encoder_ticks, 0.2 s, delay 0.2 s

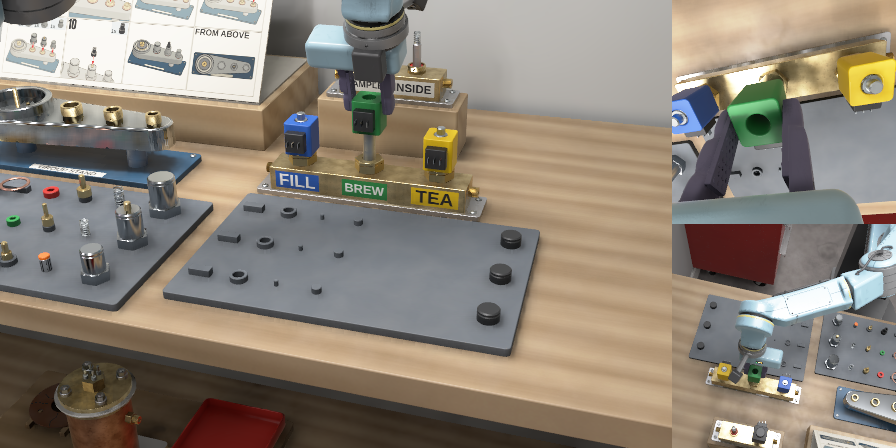R joints 16 71 -63 51 47 90 90, 672 -401 125, 29 1 -96, 2 -100 0, 33. Torso joints 502. Camera -237 -680 496, 82 31 -49, 34 -94 -3
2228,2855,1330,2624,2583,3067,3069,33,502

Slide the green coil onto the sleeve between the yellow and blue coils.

2225,2876,1344,2640,2608,3032,3066,24,502
